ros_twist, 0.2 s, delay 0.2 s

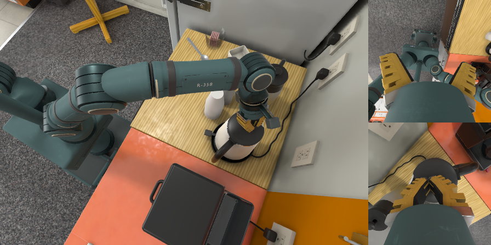R 328 -757 256, -18 -33 -93, -87 50 0, 0. L 390 -53 505, 0 0 -100, 0 -100 0, 87. Camera 87 -686 814, 25 19 -95, 48 -87 -5

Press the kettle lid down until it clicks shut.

right_twist: {linear: {x: -0.001, y: 0.000, z: -0.020}, angular: {x: 0.00, y: 0.00, z: 0.00}}
right_gripper: {position: 0.000}
left_twist: {linear: {x: 0.000, y: 0.000, z: 0.000}, angular: {x: 0.00, y: 0.00, z: 0.00}}
left_gripper: {position: 0.087}
